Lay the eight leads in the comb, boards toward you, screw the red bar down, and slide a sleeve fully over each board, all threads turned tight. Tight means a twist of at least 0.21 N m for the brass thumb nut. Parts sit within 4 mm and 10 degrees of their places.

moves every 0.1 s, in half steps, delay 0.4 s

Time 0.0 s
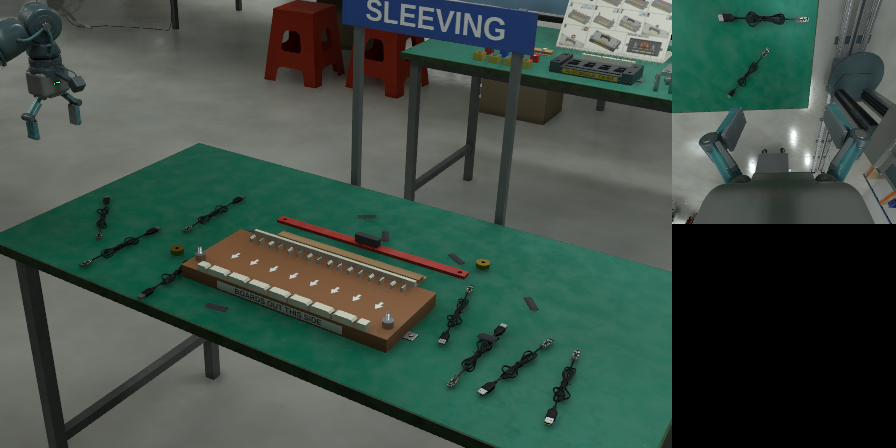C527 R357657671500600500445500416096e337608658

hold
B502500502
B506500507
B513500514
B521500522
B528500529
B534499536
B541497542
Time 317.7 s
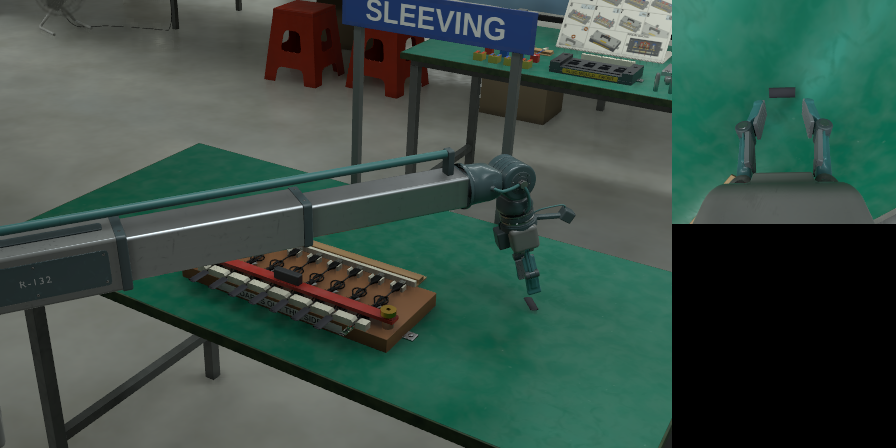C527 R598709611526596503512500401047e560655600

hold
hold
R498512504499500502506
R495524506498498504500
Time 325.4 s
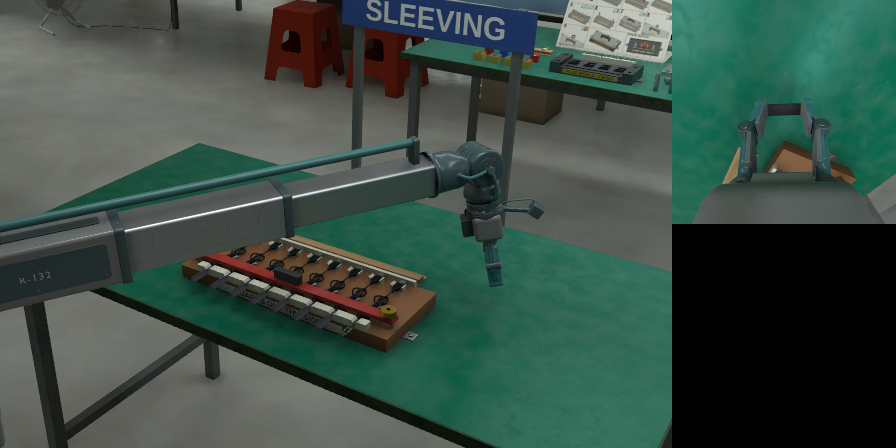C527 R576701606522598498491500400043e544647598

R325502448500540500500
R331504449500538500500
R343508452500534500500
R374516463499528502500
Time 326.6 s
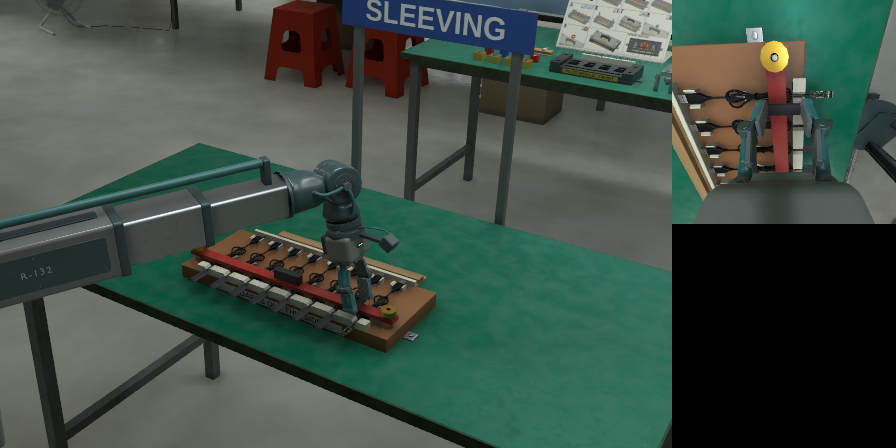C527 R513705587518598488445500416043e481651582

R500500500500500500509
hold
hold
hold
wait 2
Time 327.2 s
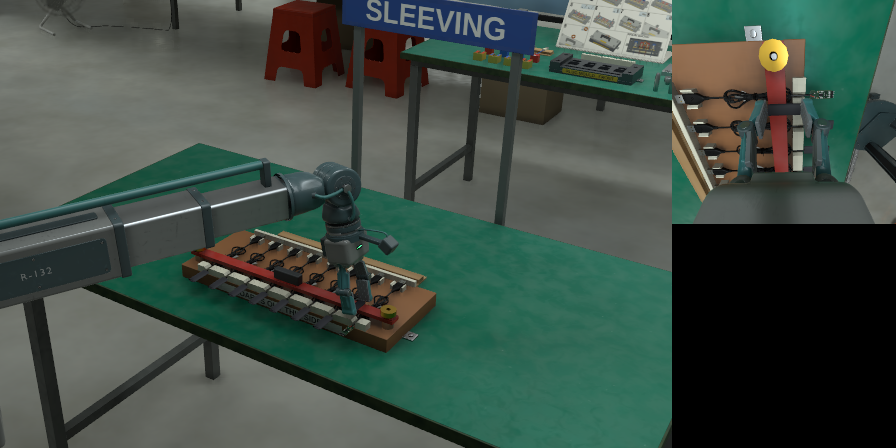C527 R513706587518598488446500416044e480651582

R500494500500498500500
R500488500502490501500
R498486499503468504500
R497488496503440508500
R496492494503406512500
R495494493501382516500
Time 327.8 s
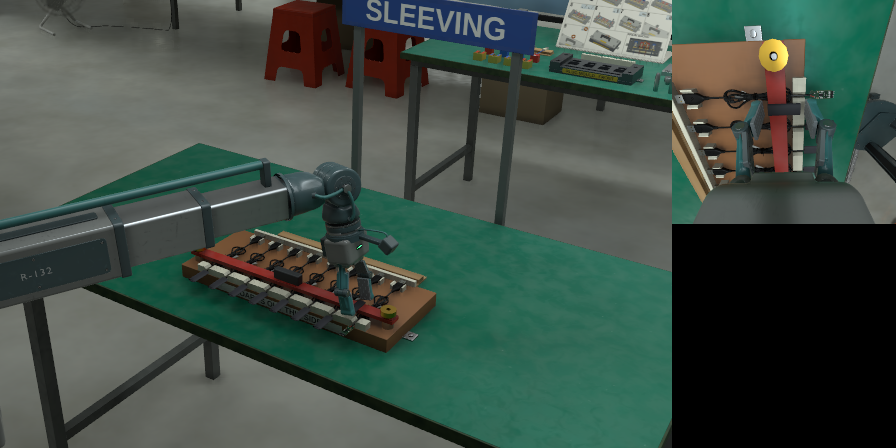C527 R513706587518598488446500416053e480651582

R491496491498364517500
R489498490496356518500
R490500488493358519500
R492502489492366516500
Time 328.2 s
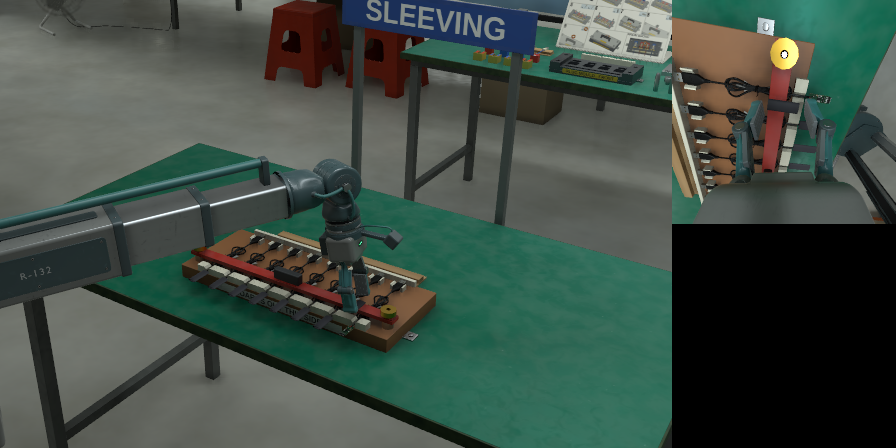C527 R512704586517598494469499405053e481649579

R494504490493390514500
R495508493495416511500
R496516494496450507500
R497524496498474504500
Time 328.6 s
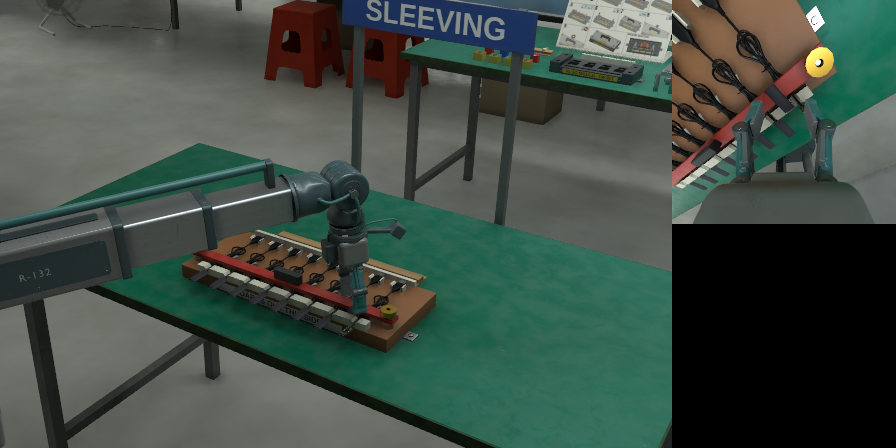C527 R511703585508600502542498409053e484648574

R498522499
hold
hold
R500500500
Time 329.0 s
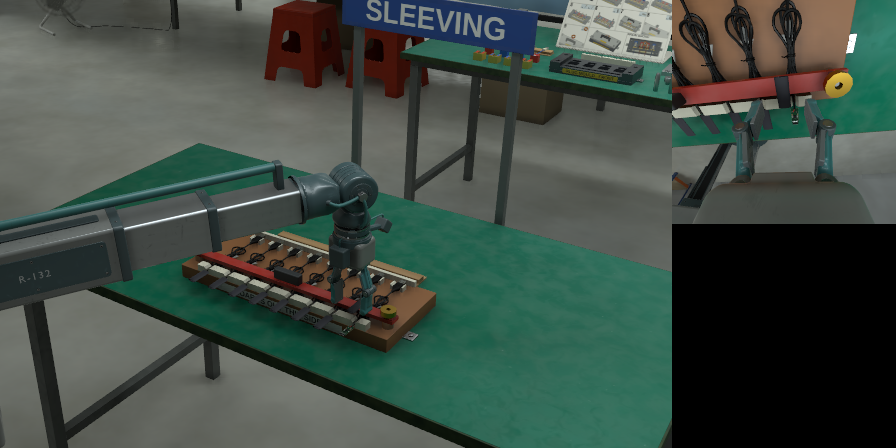C527 R510704583500600501581500442053e487649573

hold
hold
hold
R500500500500500500460
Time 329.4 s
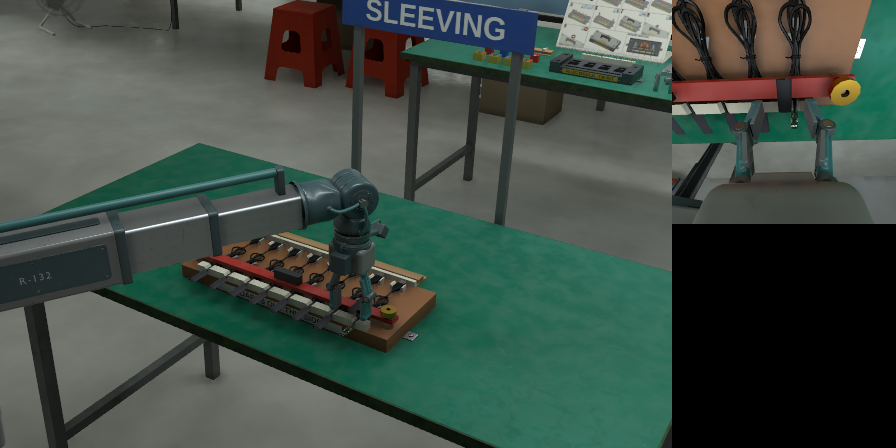C527 R510707583500600501584501445053e487651573

hold
hold
hold
hold
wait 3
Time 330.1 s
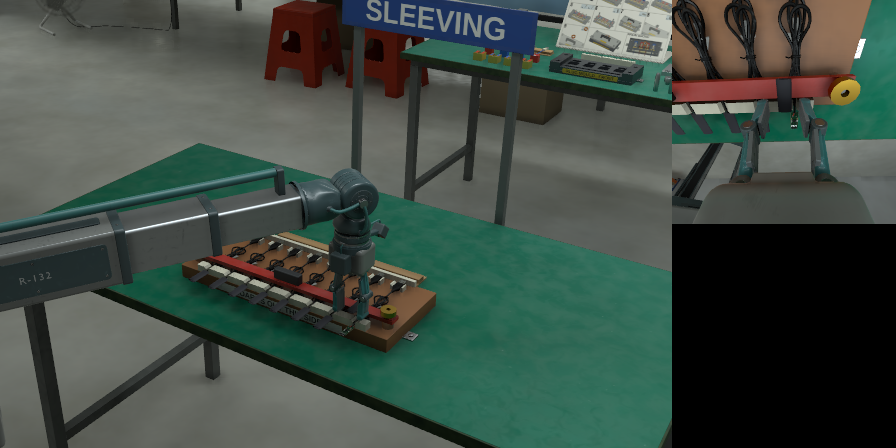C527 R510707583500600501584501445032e487651573

R499498497500500500496
R495492491
R490492475
R478494454
R466498428
R454500406
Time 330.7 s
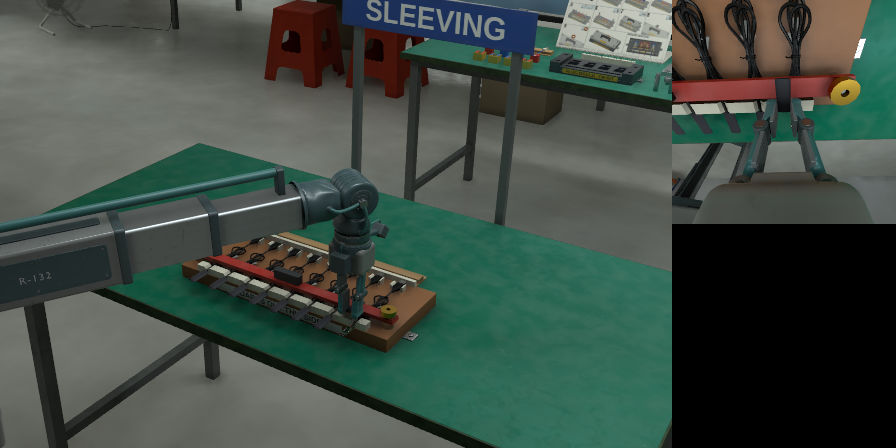C527 R510707583500600501584501445016e487651573

R451508400
R456518407498500499500
R468528433
R482532460
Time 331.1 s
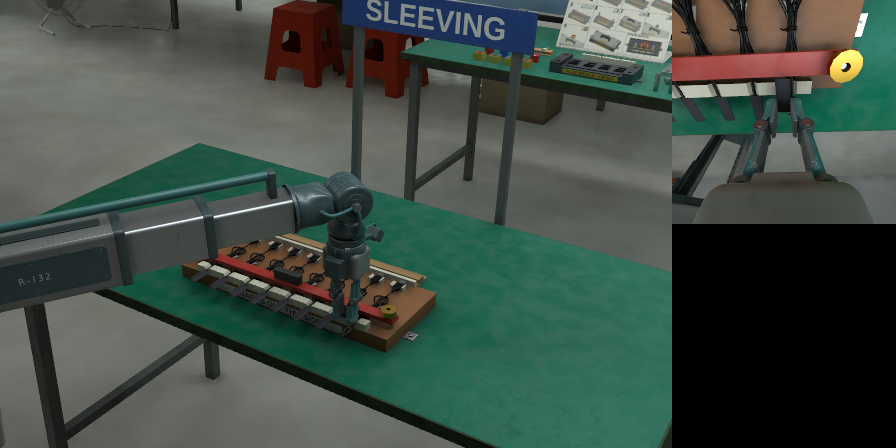C527 R507706576500600501584501445016e484650568

R493526483
hold
hold
hold
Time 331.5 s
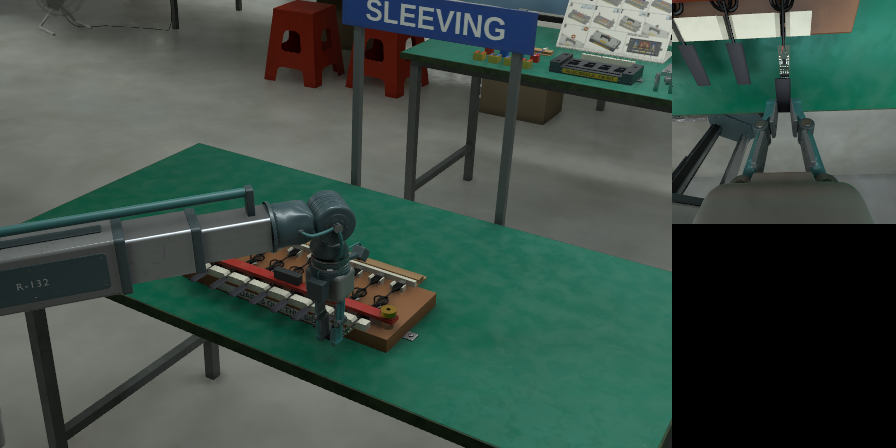C527 R500709562500600500584500445016e477652555

hold
hold
hold
hold
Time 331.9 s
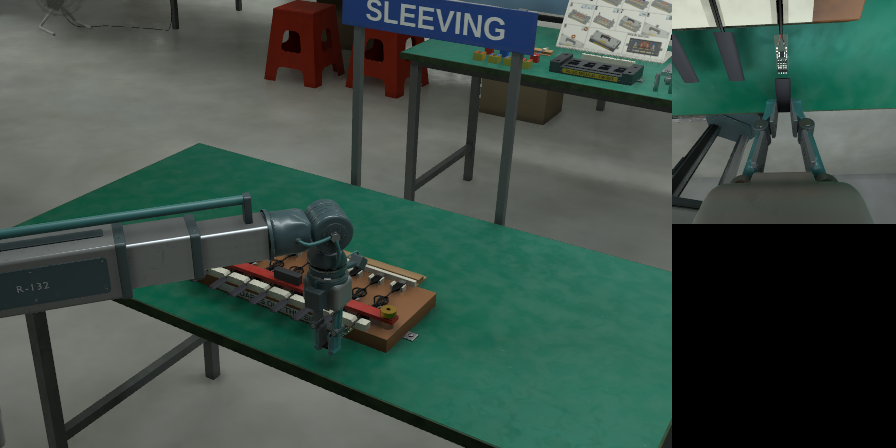C527 R499711561500600500584500445016e475655553

R503500504
R505500504
R505500507
R507500508
R506500510
R506500510
R505500507
hold
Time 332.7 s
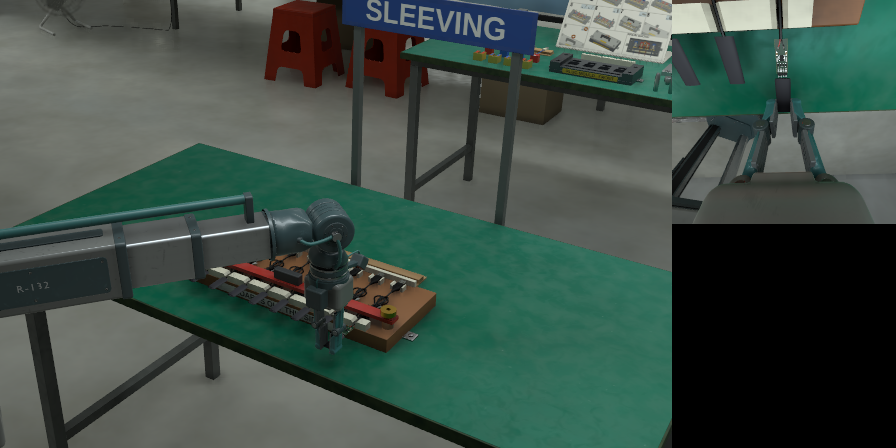C527 R500711562500600500584500445016e476655554

hold
hold
hold
R504500506499500502500
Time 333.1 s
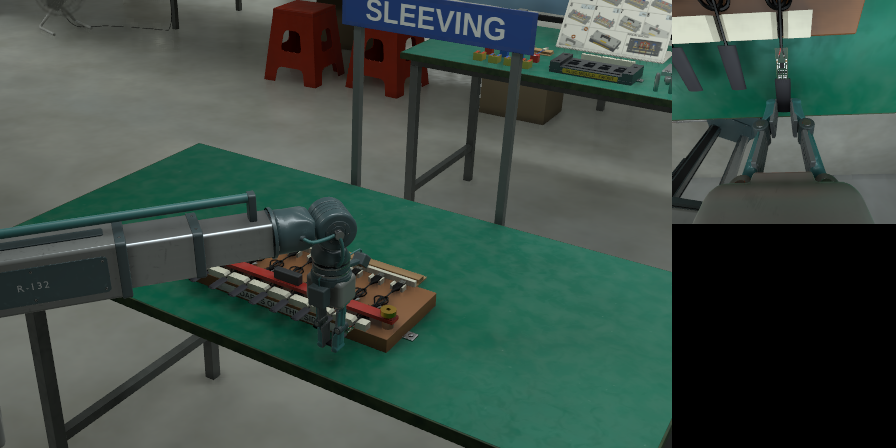C527 R501711563500600500584500445016e477655555

R509500513
R514500522497500501500
R516500526
R517500528
R516500526
R514500520
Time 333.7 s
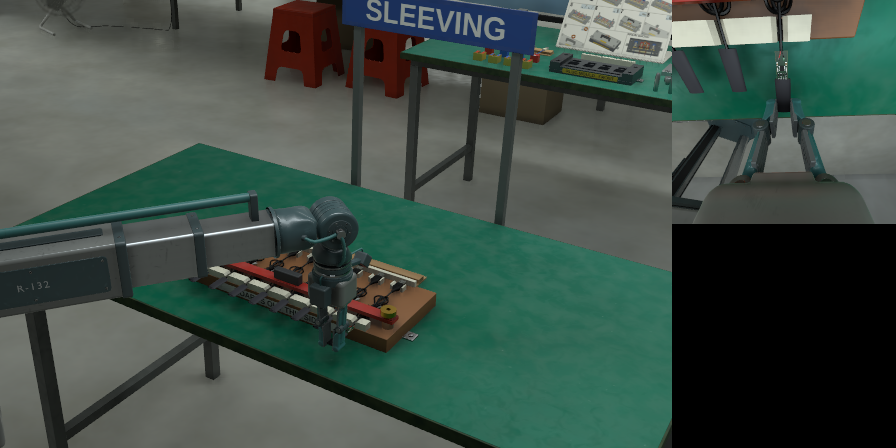C527 R502711564500600500584500445016e478655556

R511500514
R506500510
hold
hold
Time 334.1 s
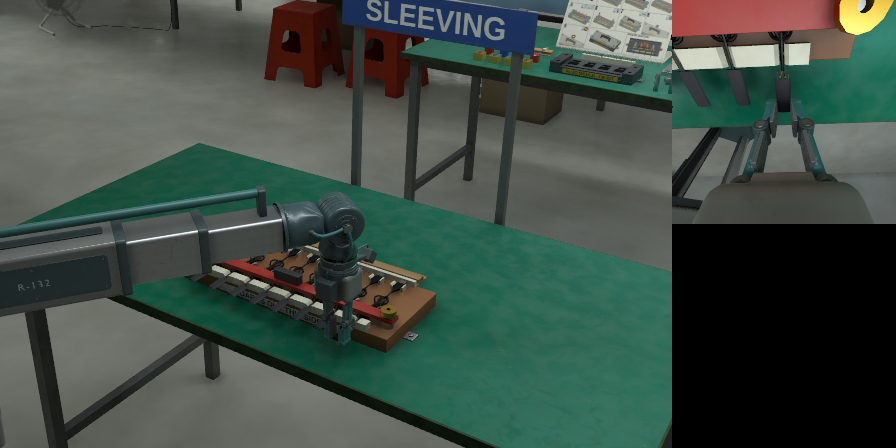C527 R504711568500600499584500445016e481655560

hold
R500500500
hold
R499500497
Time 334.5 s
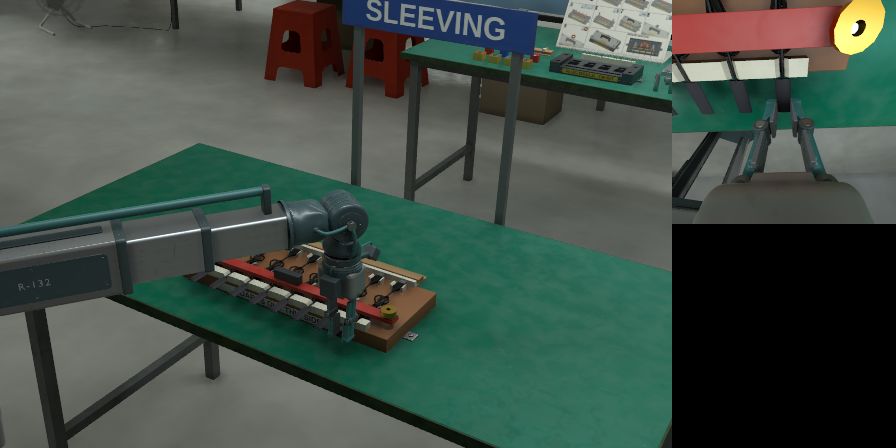C527 R506711570500600499584500445016e482655562

hold
hold
R500500500
R500500500500500500514
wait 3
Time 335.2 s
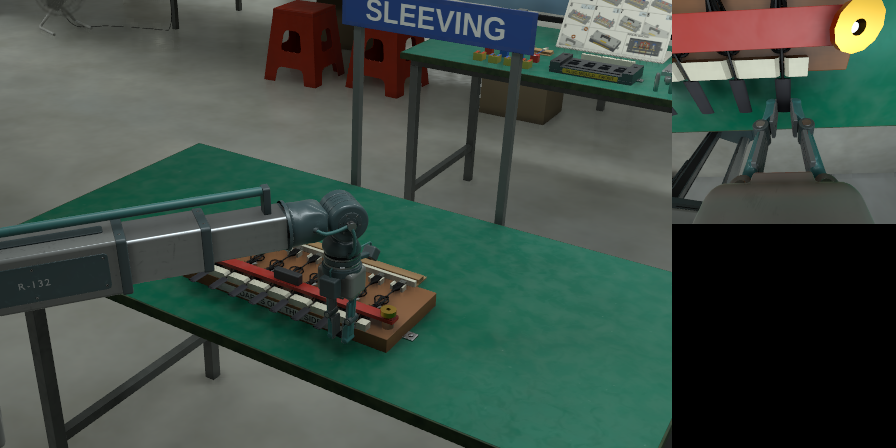C527 R505711570500600499584500445016e482655562

hold
hold
R500498500
R500486500
R500474500
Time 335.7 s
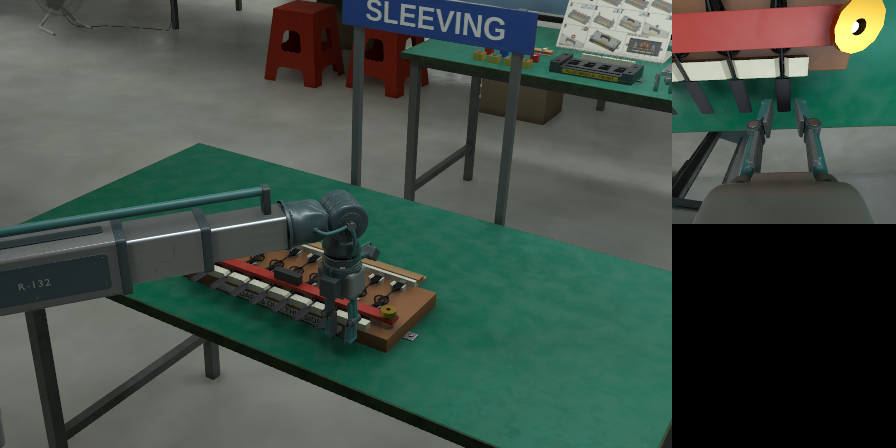C527 R505711570500600499584500445030e482655562

R496460503
R491450505
R480426508
R471402510
R463386511503500499500
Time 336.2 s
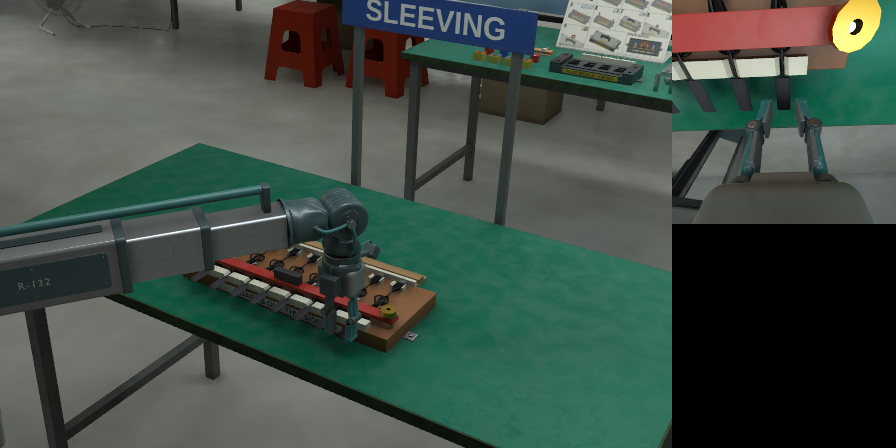C527 R505710570500600499584500445030e482654562

R461382512
R466402510
R474428507
R485460504
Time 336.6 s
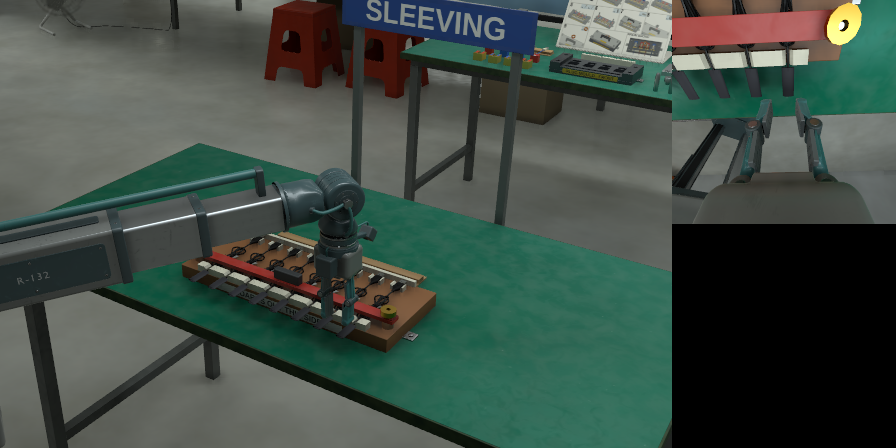C527 R503700571500600499584500445030e480645563

hold
hold
R499498502
hold
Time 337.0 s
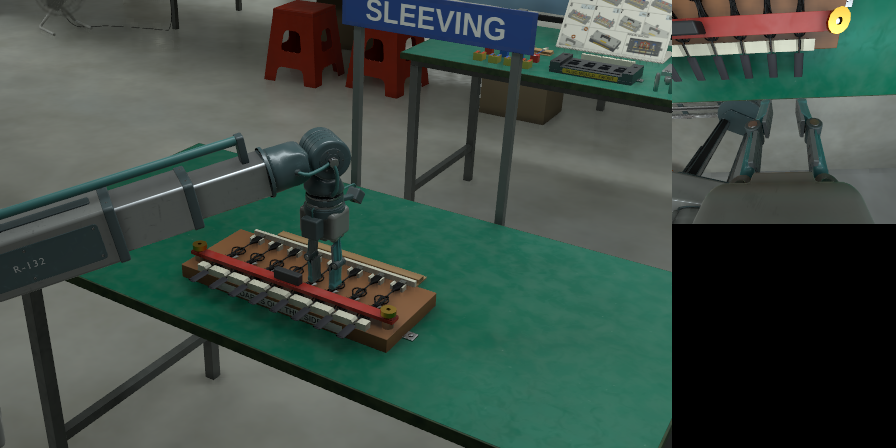C527 R498683572500600500584500445030e475631563

hold
hold
hold
hold
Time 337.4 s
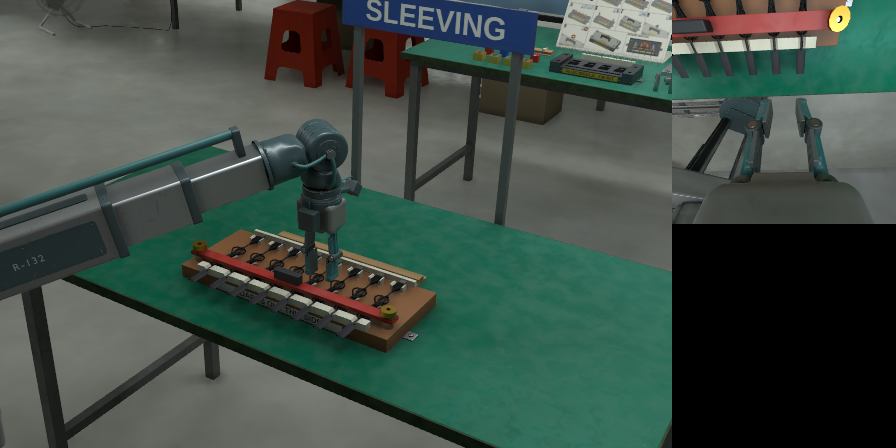C527 R497681572500600500584500445030e474629563

hold
hold
hold
hold
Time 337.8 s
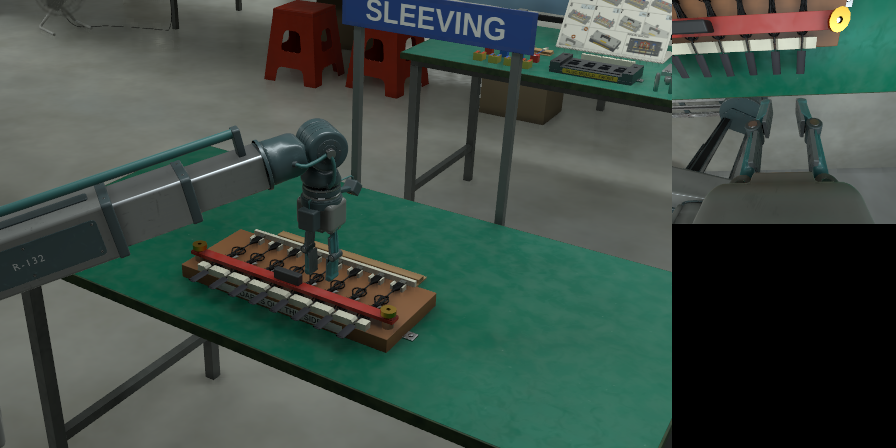C527 R497681573500600500584500445030e474629564

hold
hold
hold
hold
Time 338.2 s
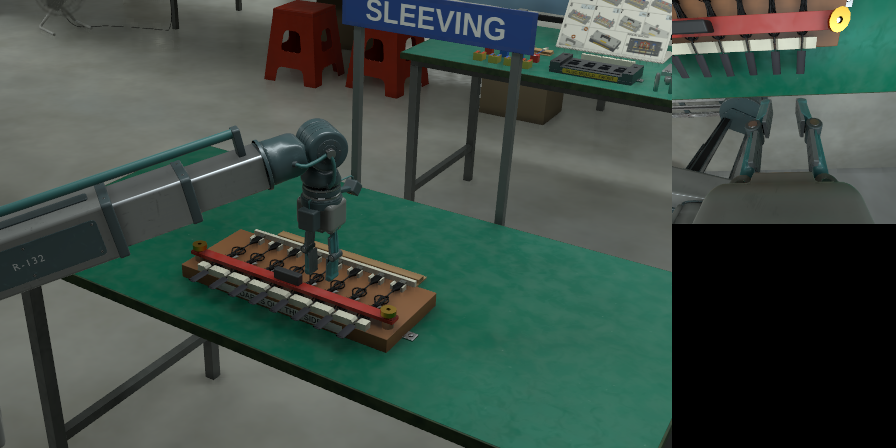C527 R497681573500600500584500445030e474629564

done
